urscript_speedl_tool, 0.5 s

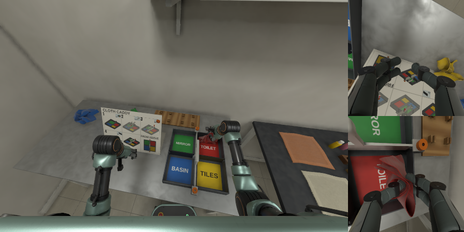R 252 687 433, -12 91 39, 16 -37 91, 0, tips 0 -8 145, 12 7 147, -12 8 146. L -247 623 254, 0 98 21, -98 4 -17, 20, tips 0 19 146, 12 -18 146, -12 -18 146. Base. Head 0 49. Camera 1610, 0 75 66, 100 0 0

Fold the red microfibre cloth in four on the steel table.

speedl(in_tool([-0.009, -0.057, 0.031, -0.09, 0.00, -0.02]), a=5) # right
rq_move(255) # right
set_thumb([0.000, 0.000, 0.000]) # right
set_index([0.000, 0.000, 0.000]) # right
set_middle([0.000, 0.000, 0.000]) # right
speedl(in_tool([0.000, 0.000, 0.000, 0.00, 0.00, 0.00]), a=5) # left
rq_move(215) # left
set_thumb([0.000, 0.000, 0.000]) # left
set_index([0.000, 0.000, 0.000]) # left
set_middle([0.000, 0.000, 0.000]) # left
set_base([0.000, 0.000, 0.000])
set_head([0.00, 0.00])
